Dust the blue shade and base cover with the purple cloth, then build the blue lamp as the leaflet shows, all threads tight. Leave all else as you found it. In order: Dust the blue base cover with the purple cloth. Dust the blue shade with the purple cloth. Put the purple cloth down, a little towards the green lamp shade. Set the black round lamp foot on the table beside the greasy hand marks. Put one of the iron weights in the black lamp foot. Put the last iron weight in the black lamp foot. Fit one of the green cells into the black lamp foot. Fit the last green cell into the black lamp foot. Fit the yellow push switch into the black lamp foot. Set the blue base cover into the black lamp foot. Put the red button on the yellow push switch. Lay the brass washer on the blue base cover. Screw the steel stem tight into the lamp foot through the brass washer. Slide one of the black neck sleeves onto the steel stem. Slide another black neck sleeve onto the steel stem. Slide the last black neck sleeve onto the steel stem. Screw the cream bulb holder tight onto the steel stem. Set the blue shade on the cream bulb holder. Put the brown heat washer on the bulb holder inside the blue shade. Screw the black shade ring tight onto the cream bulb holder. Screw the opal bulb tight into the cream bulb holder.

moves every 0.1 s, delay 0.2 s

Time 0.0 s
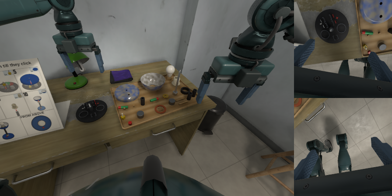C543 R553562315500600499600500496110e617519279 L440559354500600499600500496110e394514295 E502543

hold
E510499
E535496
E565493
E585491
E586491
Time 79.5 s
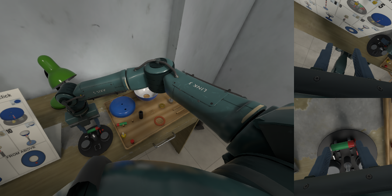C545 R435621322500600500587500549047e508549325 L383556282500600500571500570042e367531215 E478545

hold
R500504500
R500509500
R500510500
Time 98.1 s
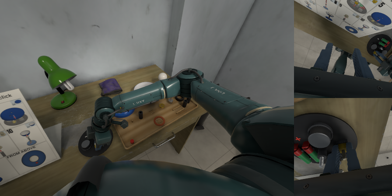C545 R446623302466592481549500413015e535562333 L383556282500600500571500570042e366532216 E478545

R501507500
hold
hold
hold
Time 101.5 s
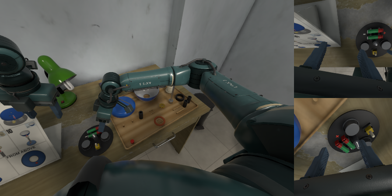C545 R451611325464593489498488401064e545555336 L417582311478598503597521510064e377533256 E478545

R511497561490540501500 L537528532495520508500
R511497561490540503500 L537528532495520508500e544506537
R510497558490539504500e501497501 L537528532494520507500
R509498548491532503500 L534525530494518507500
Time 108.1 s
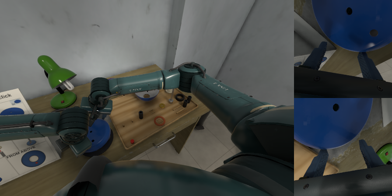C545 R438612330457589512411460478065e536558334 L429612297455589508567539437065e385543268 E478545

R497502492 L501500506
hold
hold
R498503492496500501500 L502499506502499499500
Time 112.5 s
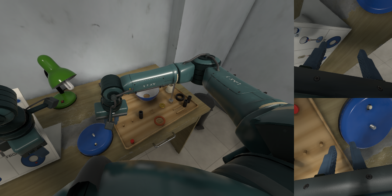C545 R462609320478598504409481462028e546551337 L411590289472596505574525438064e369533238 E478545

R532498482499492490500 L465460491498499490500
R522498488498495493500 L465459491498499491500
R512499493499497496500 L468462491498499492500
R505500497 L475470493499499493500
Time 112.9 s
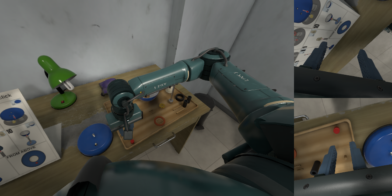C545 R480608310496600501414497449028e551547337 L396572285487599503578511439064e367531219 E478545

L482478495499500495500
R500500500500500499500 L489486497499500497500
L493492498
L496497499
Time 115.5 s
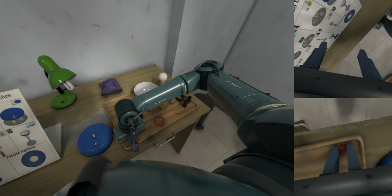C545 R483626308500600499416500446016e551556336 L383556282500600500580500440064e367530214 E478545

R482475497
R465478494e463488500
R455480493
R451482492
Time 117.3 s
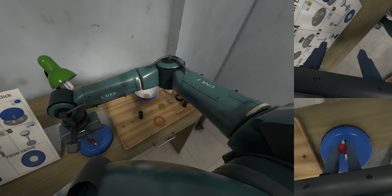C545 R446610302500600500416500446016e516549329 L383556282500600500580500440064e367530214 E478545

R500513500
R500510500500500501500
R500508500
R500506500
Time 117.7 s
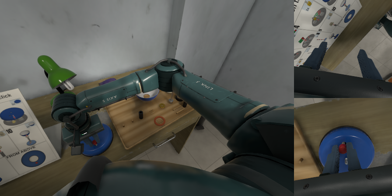C545 R446615302500600500416500446016e516551329 L383556282500600500580500440064e367530214 E478545

hold
hold
hold
R500506500
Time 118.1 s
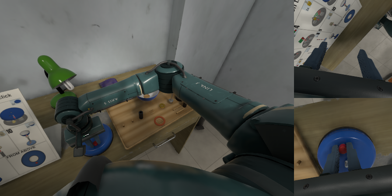C545 R446617302500600500416500446016e516552329 L383556282500600500580500440064e367530214 E478545

R500511500
R500513501
R500516501
R500516501
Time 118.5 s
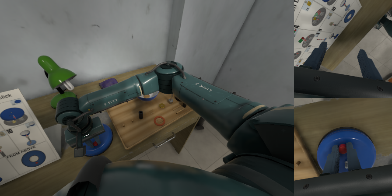C545 R446618302499600501416500446016e516553329 L383556282499600500580501440064e366530214 E478545

hold
R501507500
R501502500
R501501500
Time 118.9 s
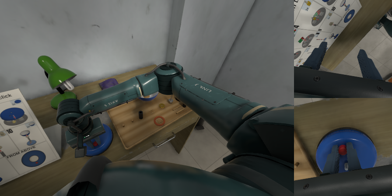C545 R446619303499600500416500446016e516554328 L383556282499600500580501440064e366530214 E478545

hold
hold
hold
R500499500
hold
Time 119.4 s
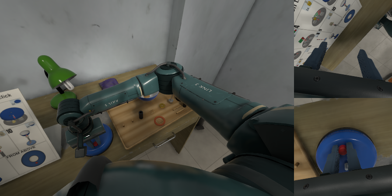C545 R446619302499600500416500446016e516554328 L383556282500600500580500440064e367530214 E478545

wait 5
R500502500
R500505500
R500506500
R501505500
R501503500
R501500500499500499510
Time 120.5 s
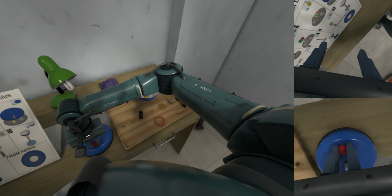C545 R446619302499600500416500446016e516554328 L383556282499600500580501440064e367530214 E478545

hold
R500500500500500500500
hold
R500497500
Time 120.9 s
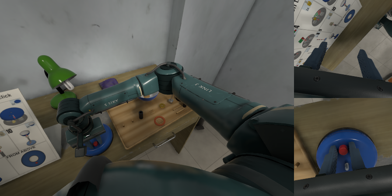C545 R446619302500600500416500446026e516554328 L383556282500600500580500440064e367530214 E478545

R500485500
R503474503500499500519
R518477514500495500500
R534486526500491500500
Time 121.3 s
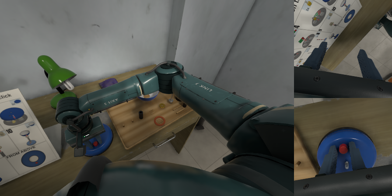C545 R446616302500600500416500446026e516552329 L383556282500600500580500440064e367530214 E478545

R543493533500488500500
R545497536500487500500
R545499535500487499500
R545498535500487499500
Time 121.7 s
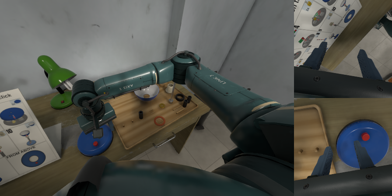C545 R459609312499600500423499436045e531547335 L383556282500600500580500440064e367530214 E478545

R546498535500487499500
R545498535500487500500
R546498536500487500500
R546498536500487499500
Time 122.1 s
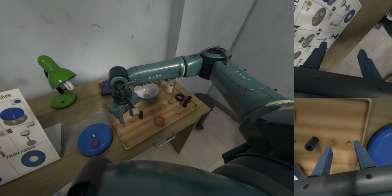C545 R479608328500600500437500422045e554546337 L383556282500600500580500440064e367530214 E478545

R546498535500487499500e539493490
R545498535500487499500
R543498534500488500500
R539498531500489500500
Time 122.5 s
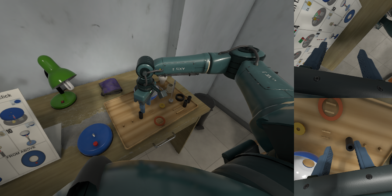C545 R500607344500600500454500411045e574544334 L383556282500600500580500440064e367530214 E478545

R529499523500491500500
R519499515500494499500
R512500509500496499500
R509500507
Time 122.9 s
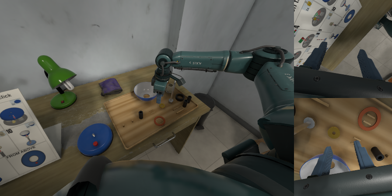C545 R517607357500600499469499405045e586543329 L383556282500600500580500440064e367530214 E478545

R505500504501499500500
hold
hold
R499511500
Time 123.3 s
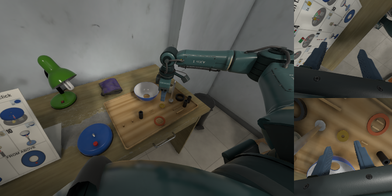C545 R521607360500600500473500404045e588543328 L383556282500600500580500440064e367530214 E478545

R499523500
R499527500
R500525500
R500522499
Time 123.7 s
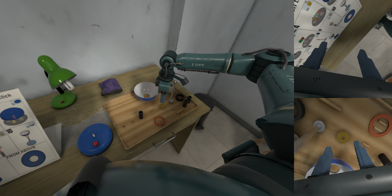C545 R521611360500600500473500404045e587545328 L383556282500600500580500440064e367530214 E478545

R500517500
R500513500
R500510500
R500506500e498500501
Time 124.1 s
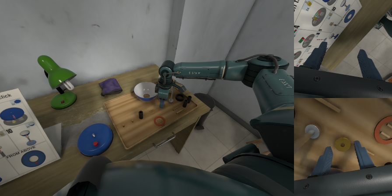C545 R521621360500600500473500404045e586548328 L383556282500600500580500440064e367530214 E478545

Re499497501
Le501496499
hold
hold
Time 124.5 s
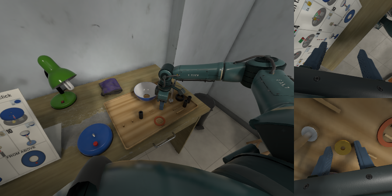C545 R521624360500600500473500404045e585549328 L383556282500600500580500440064e367530214 E478545

R500500500500500500460
R500500500500500500460
R500500500500500500460
R500500500499500500466
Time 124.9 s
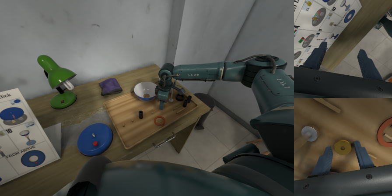C545 R521624360500600500473500404042e585548328 L383555282500600500580500440064e367528213 E478545

hold
hold
R500487500
R498473499
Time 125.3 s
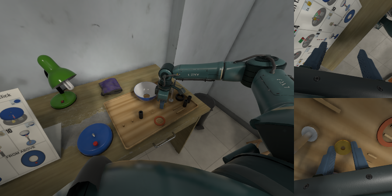C545 R521624360500600499473499404033e585549328 L383555282500600500580500440064e367528213 E478545

R491466493
R481467486500500500500
R467479478
R457492472
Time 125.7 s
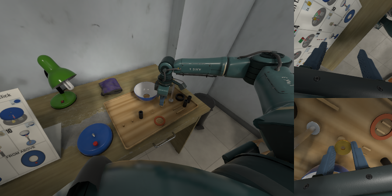C545 R519614359500600499473499404033e586545328 L383555282500600500580500440064e367528213 E478545

R452497469e464498514
R452498468
R452498468
R452498468
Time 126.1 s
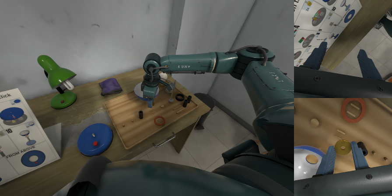C545 R501608347500600500473500404033e574544333 L383556282500600500580500440064e367528213 E478545

R453497468501500501500
R453497468
R453498469
R452498469
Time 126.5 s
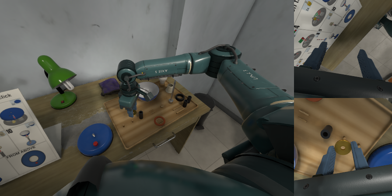C545 R480607333500600500473500404033e554544337 L383556282500600500580500440064e367529213 E478545

R452497469
R454498469
R462502474
R472506481
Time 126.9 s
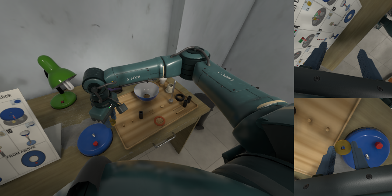C545 R459606319500600500473500404033e531545335 L383556282500600500580500440064e367529213 E478545

R486510491
R496512498
R500508501
hold
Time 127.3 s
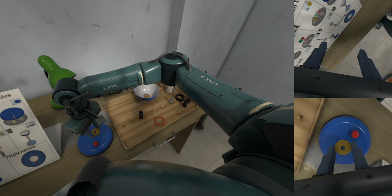C545 R446608310500600500473500404033e518547330 L383556282500600500580500440064e367529213 E478545

hold
R500500500
R499501500
R493503502
R488506504
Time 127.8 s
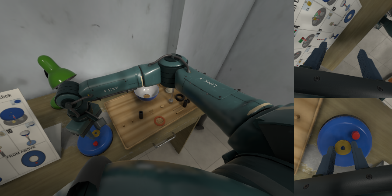C545 R446611310499600500473500404033e518548330 L383556282500600500580500440064e367529213 E478545

R488508504
R492508502500500500500
R496508501
R499508500
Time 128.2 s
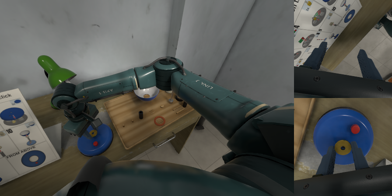C545 R441613312500600500473500404033e515549328 L383556282500600500580500440064e367529213 E478545

R500508500
R500507500
R500507500
R500507500
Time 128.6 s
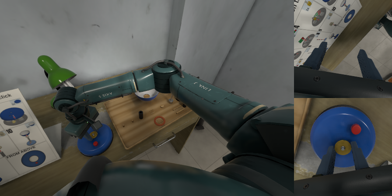C545 R441617312500600500473500404033e514551327 L383556282500600500580500440064e367529213 E478545

R500505500
hold
hold
R500500500
hold
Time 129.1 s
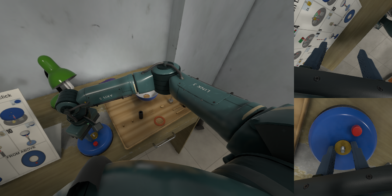C545 R441619312500600500473500404033e513553327 L383556282500600500580500440064e367529213 E478545

hold
hold
R500500500500500500510
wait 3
R500495500
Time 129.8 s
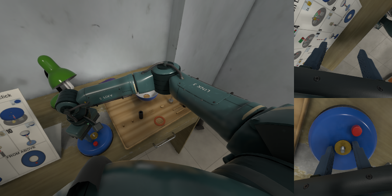C545 R441619312500600500473500404042e513553327 L383556282500600500580500440064e367529213 E478545

R500482500
R505471504500497499486
R518467511500491499500
R531470519500485500500
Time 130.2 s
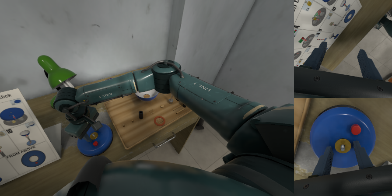C545 R441615312499600500473500404043e514551328 L383556282500600500580500440064e367529213 E478545

R541478525500479500500
R546484527499476500500
R547486528499476499500
R547486529500476499500
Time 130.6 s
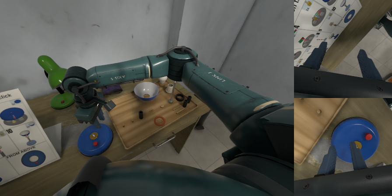C545 R453603320500600500495500400029e527544334 L383556282500600500580500440064e367529213 E478545

R548486529500475499500
R548486529500475499500
R548486529500475499500
R547486529500475500500
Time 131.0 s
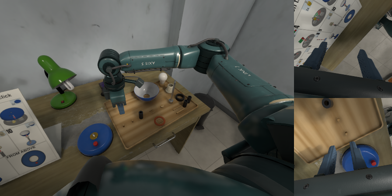C545 R474596332500600500532500405029e549540337 L383556282500600500580500440064e367529213 E478545

R547486529500475500500
R548486529500475499500
R548486529500475499500
R548485529500475499500
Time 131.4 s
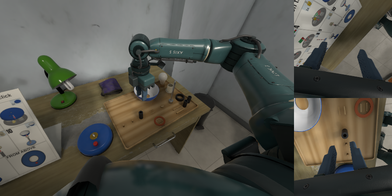C545 R496590345500600500565500424029e570538335 L383556282500600500580500440064e367529213 E478545

R547485529500475499500
R546487529500476499500e526493486
R546489529500476500500
R540496524500479500500
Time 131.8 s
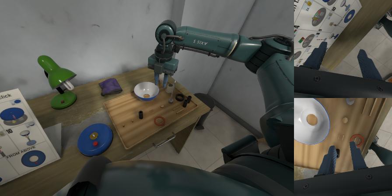C545 R517584358500600500588500453029e585537329 L383556282500600500580500440064e367529213 E478545

R526509515500486499500
R512517507500493499500
R503512503
hold
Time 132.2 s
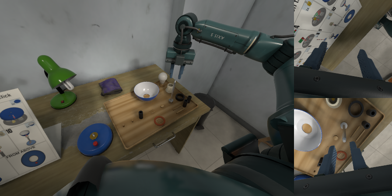C545 R534582368500600500598500481029e593536324 L383555282500600500580500440064e367529213 E478545

hold
hold
hold
R500493500500488500500
R500487500500475500500
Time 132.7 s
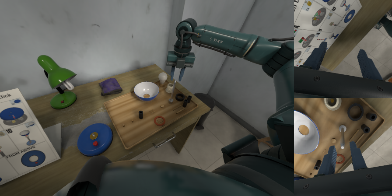C545 R535585369501600500599499483029e593537324 L383556282500600500580500440064e367528213 E478545

R499490500501466500500
R499498500501462500500
R500506500500461500500
R500513500500464500500
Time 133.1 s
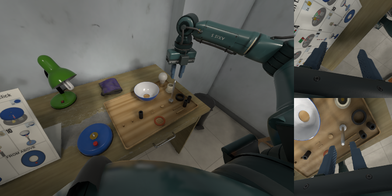C545 R534582369500600501597499523029e593536324 L383556282500600500580500440064e367528213 E478545

R500525500500477500500
R500535500500492500500e502509499
R500535500e501506500
R500529500500500500500e501507499
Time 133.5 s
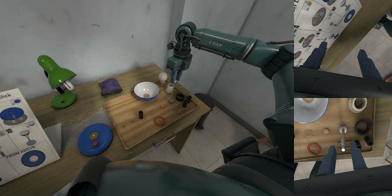C545 R534590369500600500579500562029e594539324 L383556282500600500580500440064e367529213 E478545

R500521500
R500515501
R500508500
R500502500500500500472
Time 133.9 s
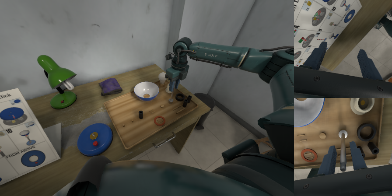C545 R534601369500600500578500562029e594542324 L383555282500600500580500440064e367529213 E478545

hold
hold
hold
hold
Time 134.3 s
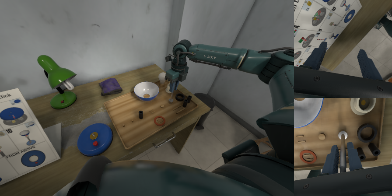C545 R534603369500600500578500562014e594543324 L383555282500600500580500440064e367528213 E478545

hold
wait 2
R500486500
R499473499
R491466494500498500500
